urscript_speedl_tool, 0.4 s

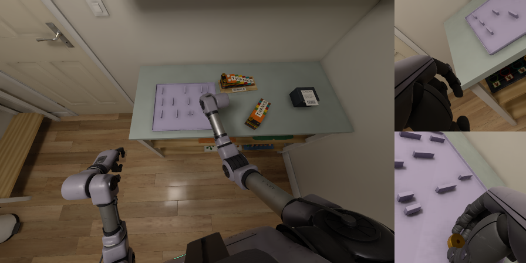R 47 741 454, 0 100 0, -51 0 86, 18, tips 15 30 124, 22 63 125, 5 62 125, -12 42 56, -28 40 51. L -359 638 95, 0 100 0, 15 0 -99, 15, tips 15 -25 109, 23 -67 109, 5 -43 74, -11 -40 66, -27 -38 59. Base. Head -17 69. Camera 784, 0 93 36, 100 0 0

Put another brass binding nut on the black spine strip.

speedl(in_tool([-0.142, -0.187, -0.083, 0.00, 0.00, -0.91]), a=5) # right
rq_move(248) # right
set_thumb([0.000, 0.007, -0.002]) # right
set_index([0.000, -0.004, -0.002]) # right
set_middle([0.000, -0.005, -0.003]) # right
set_ring([-0.001, 0.004, -0.002]) # right
set_little([0.000, 0.000, 0.000]) # right
speedl(in_tool([0.000, 0.000, 0.000, 0.00, 0.00, 0.00]), a=5) # left
rq_move(215) # left
set_thumb([0.000, 0.000, 0.000]) # left
set_index([0.000, 0.000, 0.000]) # left
set_middle([0.000, 0.000, 0.000]) # left
set_ring([0.000, 0.000, 0.000]) # left
set_little([0.000, 0.000, 0.000]) # left
set_base([0.000, 0.000, 0.000])
set_head([0.00, 0.00])
